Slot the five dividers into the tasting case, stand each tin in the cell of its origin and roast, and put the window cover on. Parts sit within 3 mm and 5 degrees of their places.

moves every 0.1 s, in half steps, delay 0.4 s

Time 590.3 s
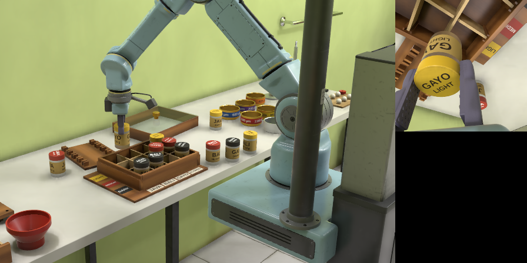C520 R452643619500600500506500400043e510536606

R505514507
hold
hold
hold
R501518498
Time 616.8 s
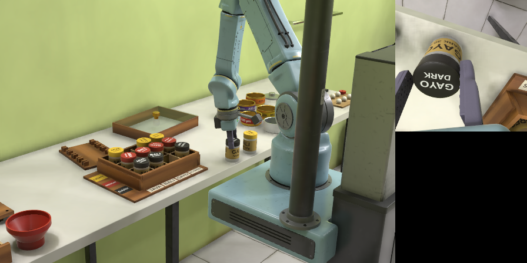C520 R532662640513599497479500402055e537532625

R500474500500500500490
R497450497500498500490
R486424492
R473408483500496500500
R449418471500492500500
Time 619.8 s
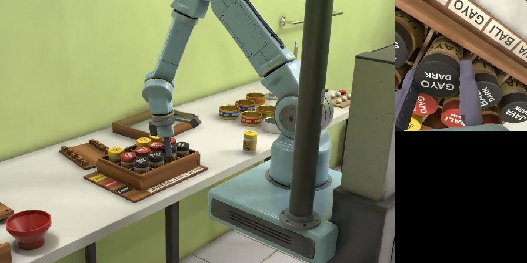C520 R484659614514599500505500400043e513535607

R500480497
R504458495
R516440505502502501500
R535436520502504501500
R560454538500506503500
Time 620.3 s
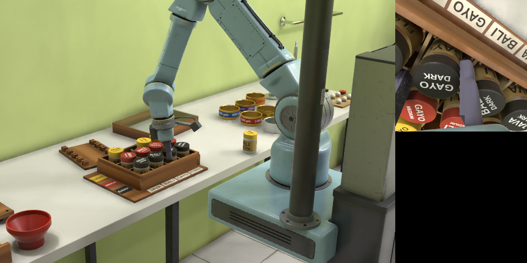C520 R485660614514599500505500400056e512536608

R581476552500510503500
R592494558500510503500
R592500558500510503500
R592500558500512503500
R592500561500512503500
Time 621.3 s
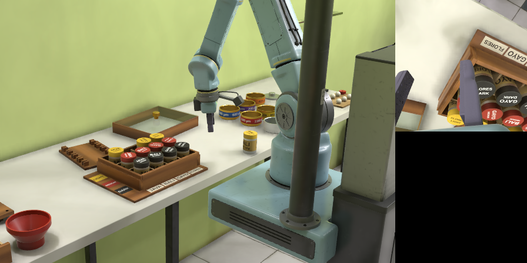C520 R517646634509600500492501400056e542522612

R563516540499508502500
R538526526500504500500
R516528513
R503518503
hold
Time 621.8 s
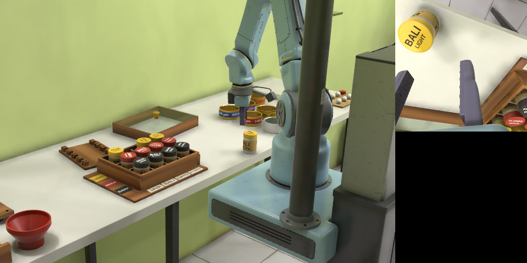C520 R542646650505600499482500402056e560522620

R498500499500502500500
R498500499
R500502500
R498514506
R496528512
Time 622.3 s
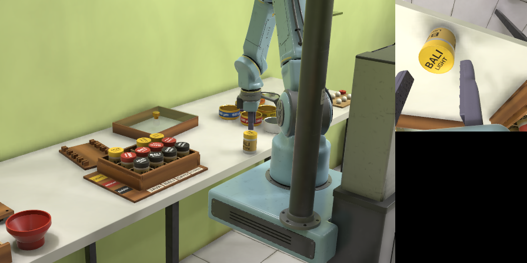C520 R547651654505600499480500402056e561526625

R497538510
R499542507
R499534507
R499522507
R501510506
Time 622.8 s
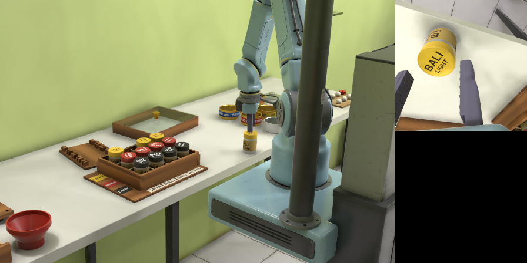C520 R547655655505600499479500402056e560528628

hold
hold
R501500498500500500488
hold
hold
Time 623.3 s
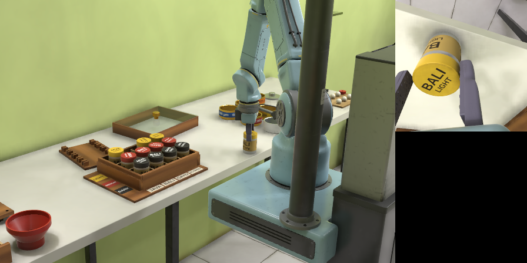C520 R546662657505600499479500402056e557534634

hold
R500496500500500500490
R500476500500500500490
R498450499500500500490
R494422498
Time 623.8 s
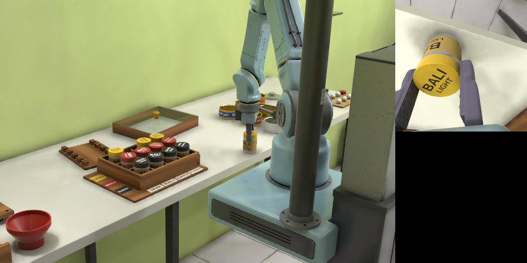C520 R547662657505600499479500402044e557534634

R487404494500498500500
R464406487500496500500
R441422478500494500500
R419450470500494500500
R407472466500494500500
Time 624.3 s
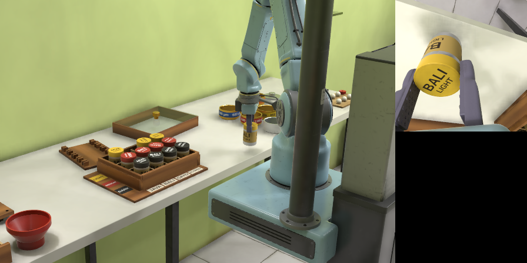C520 R546652657505600499479500402043e561527627

R400490465500492500500
R398498464500490500500e456508501
R399500463499492502500
R401500464499492502500
R398500461500492500500
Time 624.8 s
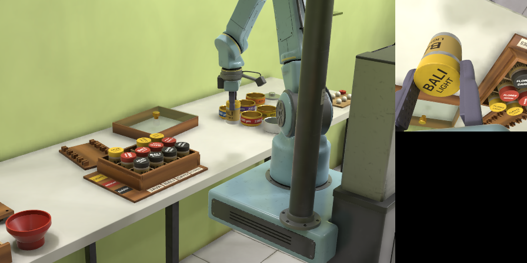C520 R529634650505600500484501401043e557518612

R399500463500492500500
R399500463500492500500
R401500464500492500500
R401500464500492500500
R399502463500492500500
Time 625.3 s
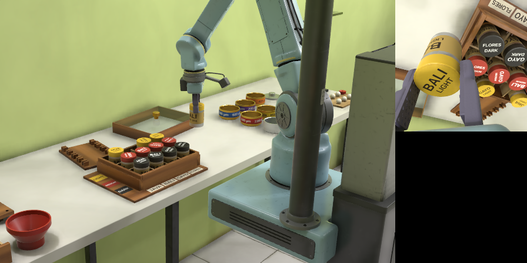C520 R501634639505600500492500400043e544521611

R399506463500492500500
R405512465500492503500
R424532473500494503500
R447552480500496500500
R472552490500498500500
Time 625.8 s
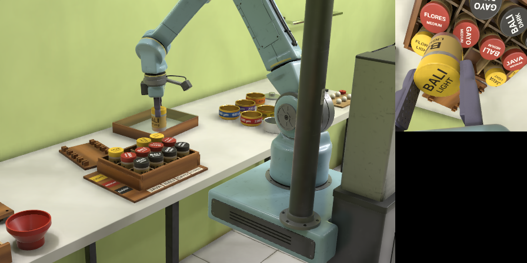C520 R473634629506600500500500400043e527527610

R491536498
R500518500
hold
hold
hold
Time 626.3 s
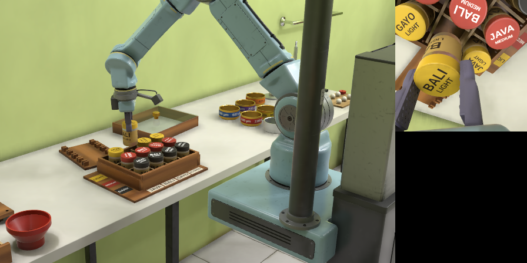C520 R455643622506600500505500400043e512537611

R500518500
R500538500
R500554500
R500558500
R500548500
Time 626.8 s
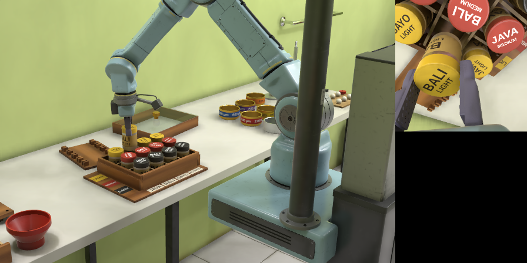C520 R455646622505600500505500400043e511539611

R500530500500500500512
R502512501
R500504500
hold
R500496500
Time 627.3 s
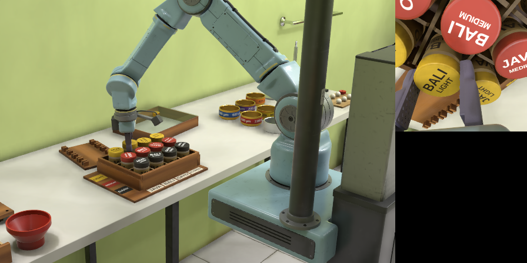C520 R455659621505600500505500400043e505546614

R501478496
R501462496
R502456507
R506458525500500500483
R512472556
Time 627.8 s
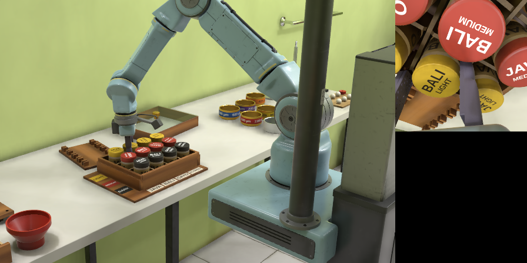C520 R455660621505600500505500400055e504547614

R516490585
R520502603499500502500e530520558
R522502607e532524559
R523500608500500503500
R521500604
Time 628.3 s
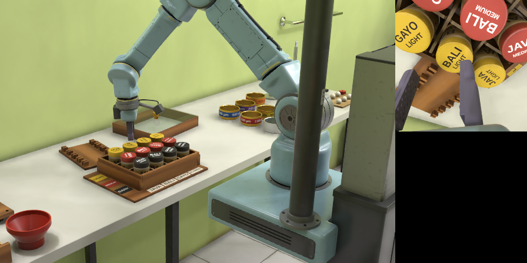C520 R456650627505600501505500400042e510541615

R522500607500500503500
R522500607
R520500606500500503500
R520500606
R522502607
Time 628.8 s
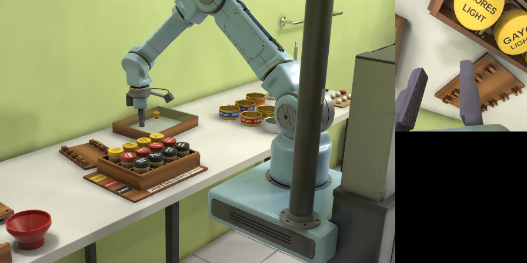C520 R462650656503600500505500400038e518548629

R522502607500500503500
R519500600
R520500593
R513502570502500501500
R507502542
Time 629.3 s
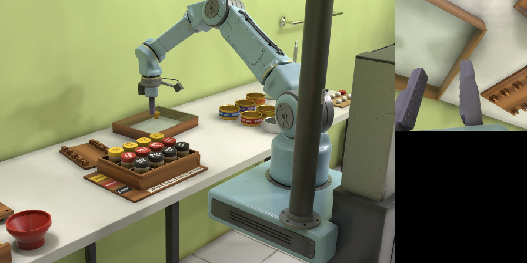C520 R467650686502600500505500400038e523560642

R503500518
R501500506
hold
hold
R487514503
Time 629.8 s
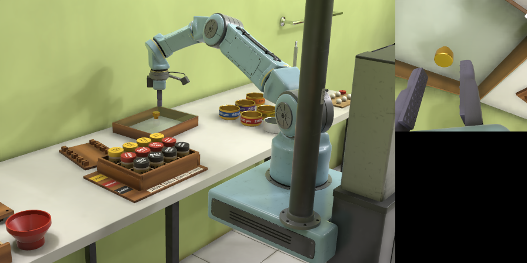C520 R472650708500600500505500400038e523575649

R478530505
R481548505
R489552504
R493542505
R498526506
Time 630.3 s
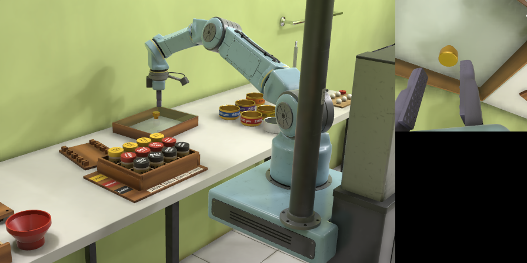C520 R470652709500600500505500400038e522577649

R502512504
hold
hold
R500498500500500500486
hold
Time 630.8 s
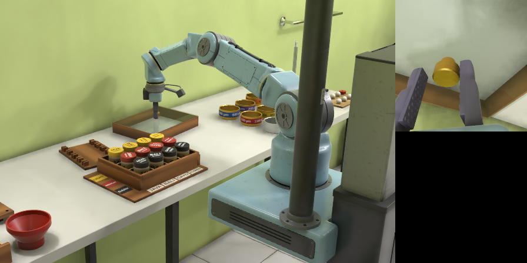C520 R468663710500600500505500400038e519588650

hold
hold
R500496500500500500490
R500478500500500500490
R500452497500500500490
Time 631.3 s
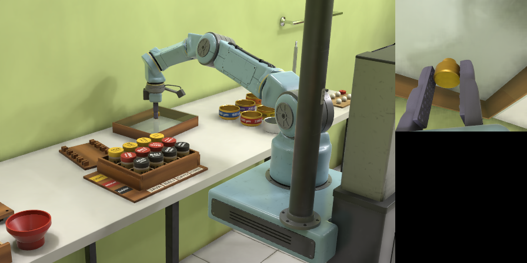C520 R468663710500600500505500400026e519589651

R500422487
R500406472500502500500
R501414447
R500438426500502500500e531396468
R500462408
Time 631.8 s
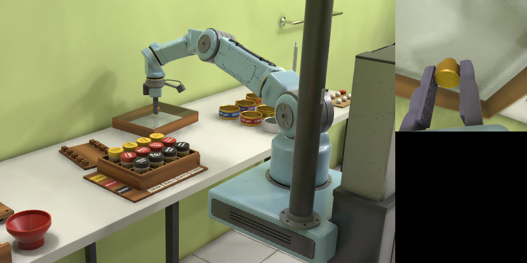C520 R468656710500600500505500400025e519586650

R500482398500502500500
R501494393500504500500
R501498393
R501498393498502499500
R500498395498502499500
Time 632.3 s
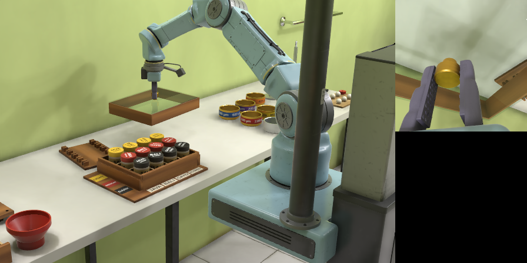C520 R468639691500600500504500400025e525560642

R500498395500504500500
R501498393
R500498395500502500500
R501498396498502499500
R501498396498502499500
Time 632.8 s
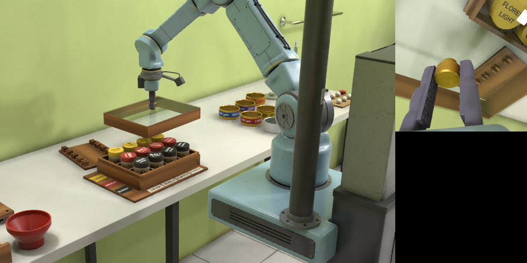C520 R468639662500600500500500400025e527542630

R500500398500504500500
R499516412
R500532433
R500536464
R501532486
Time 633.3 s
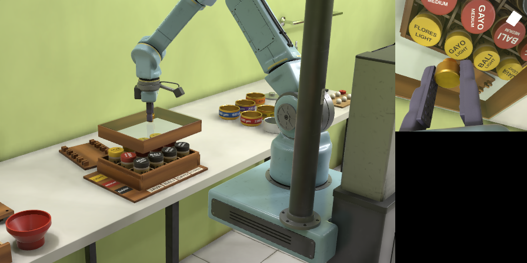C520 R469639632500600500497500400025e525531616

R500518497
hold
hold
hold
R502502501
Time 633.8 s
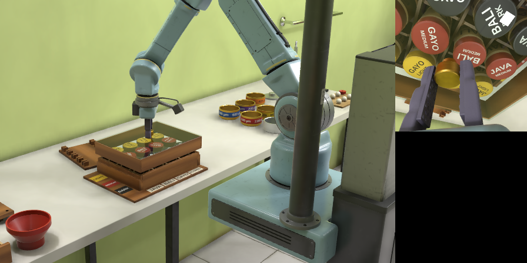C520 R469647620500600500497500400025e519531610

R502508501
R502514501
R500516500
R500514500
R500512500
R500506500
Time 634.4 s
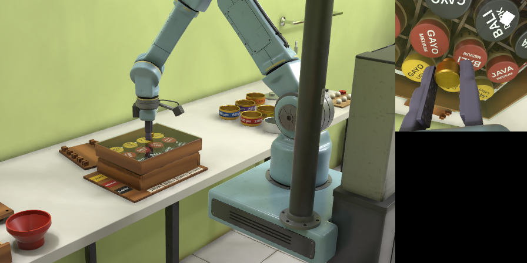C520 R469649620500600500497500400025e518532610

hold
hold
R501500498500500500523
hold
R500500500
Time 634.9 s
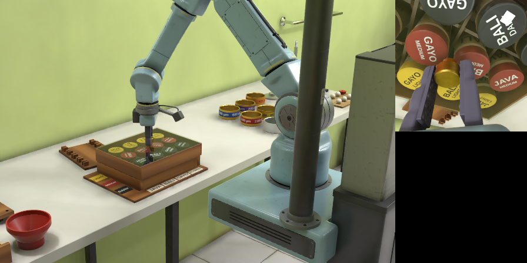C520 R469652620500600500497500400025e516534611

hold
hold
hold
R501492498
R499474494
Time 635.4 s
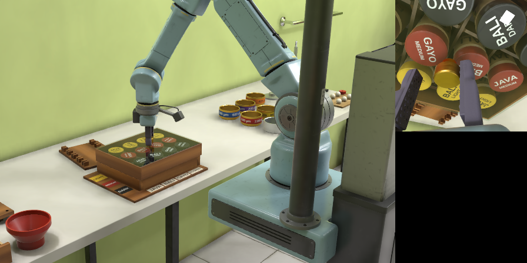C520 R469652620500600500497500400048e516534611

R502448491
R509422492e552456480
R521410486
R536418480
R536436478
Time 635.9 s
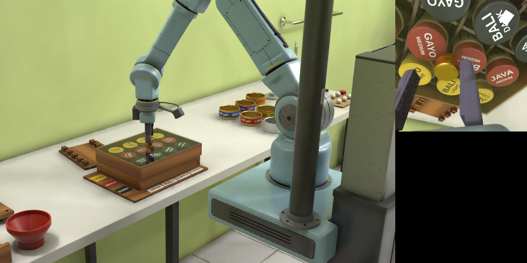C520 R469648619500600500497500400048e517533610

R528460484
R515480491
R505492497
hold
hold
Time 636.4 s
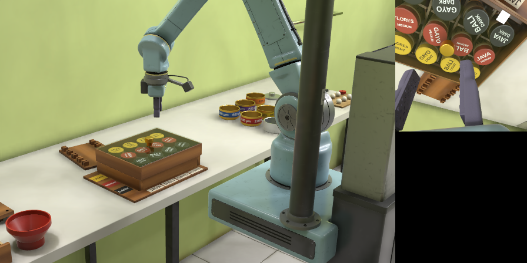C520 R476628615500600501497501400048e533520602

hold
hold
hold
hold
hold
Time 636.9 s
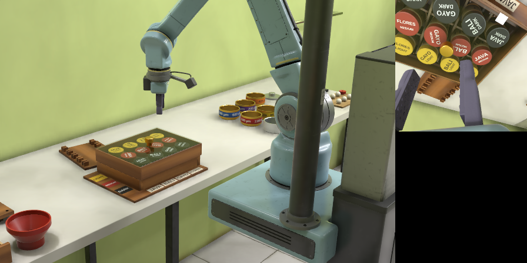C520 R478626614500600500497500400048e535518600

hold
hold
hold
hold
hold
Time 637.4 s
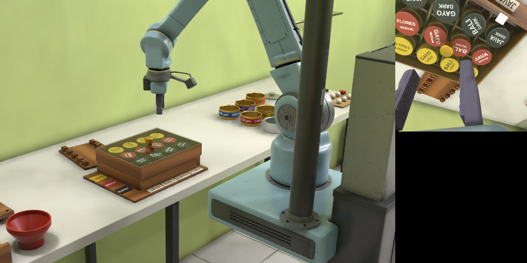C520 R478626614500600500497500400048e535518600

done
